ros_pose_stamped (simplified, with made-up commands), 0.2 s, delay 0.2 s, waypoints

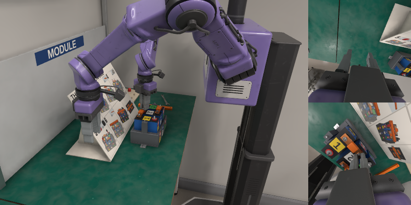R 372 -29 935, 0 -1 -100, 84 -54 1, 9. L 466 336 1013, 0 0 -100, -3 -100 0, 46. Base. Camera 195 943 1435, 12 -89 -44, -99 -15 3
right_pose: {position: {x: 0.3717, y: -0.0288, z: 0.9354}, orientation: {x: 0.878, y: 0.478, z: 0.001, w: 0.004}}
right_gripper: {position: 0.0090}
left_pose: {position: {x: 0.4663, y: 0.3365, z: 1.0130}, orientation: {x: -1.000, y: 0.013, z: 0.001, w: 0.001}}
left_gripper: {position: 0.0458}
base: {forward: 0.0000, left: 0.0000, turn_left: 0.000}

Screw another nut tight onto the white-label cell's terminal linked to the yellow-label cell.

right_pose: {position: {x: 0.3693, y: -0.0255, z: 0.9355}, orientation: {x: 0.963, y: 0.269, z: 0.000, w: 0.004}}
right_gripper: {position: 0.0064}
left_pose: {position: {x: 0.4669, y: 0.3366, z: 1.0120}, orientation: {x: -1.000, y: 0.018, z: 0.000, w: 0.001}}
base: {forward: 0.0000, left: 0.0000, turn_left: 0.001}
